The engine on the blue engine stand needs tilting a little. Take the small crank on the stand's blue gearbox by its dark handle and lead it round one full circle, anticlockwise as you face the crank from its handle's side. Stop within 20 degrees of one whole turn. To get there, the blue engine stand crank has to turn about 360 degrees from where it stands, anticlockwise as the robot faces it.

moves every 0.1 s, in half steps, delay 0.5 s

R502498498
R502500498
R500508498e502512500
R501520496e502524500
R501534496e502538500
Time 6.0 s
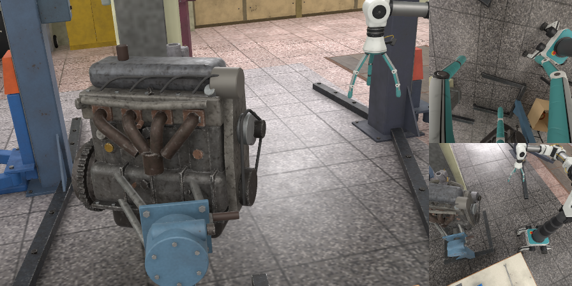C523 R633651701500600500486500401175t500404700i583548700m417548700e722585704

R501546496e502552498
R502558498e502558498
R502566498e502564498
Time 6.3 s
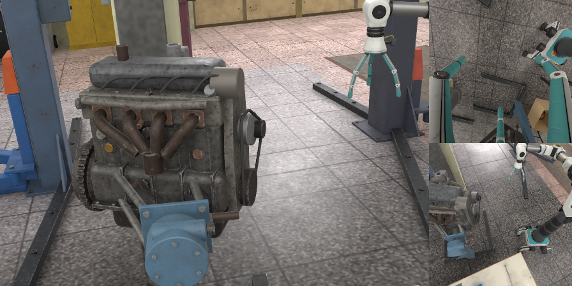C523 R633651701500600500486500401175t500404700i583548700m417548700e722585704

R502568498e502568498
R500562498e500570498
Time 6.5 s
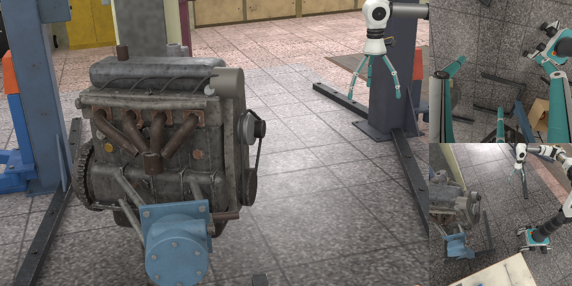C523 R633653701500600500486500401175t500404700i583548700m417548700e722586704

R501560496e500570498
R502558496e500570498
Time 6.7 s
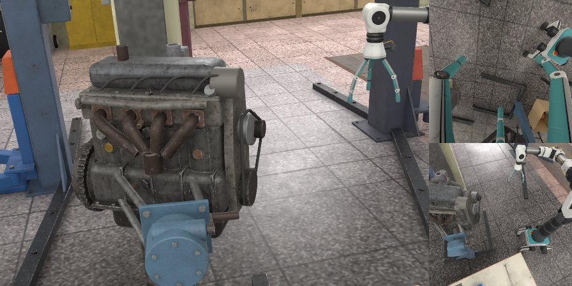C523 R633657701500600500486500401175t500404700i583548700m417548700e722590704

R502558496e500572498
R502560498e500574498
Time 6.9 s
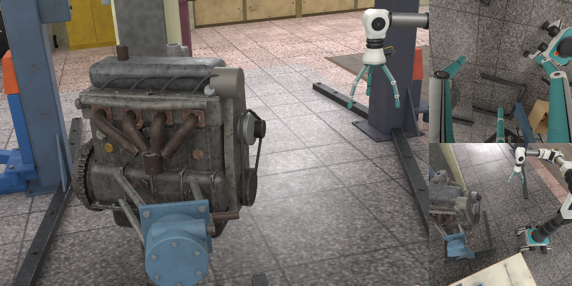C523 R633663701500600500486500401175t500404700i583548700m417548700e722594704

R500564498e498576498
R500562498e498576498
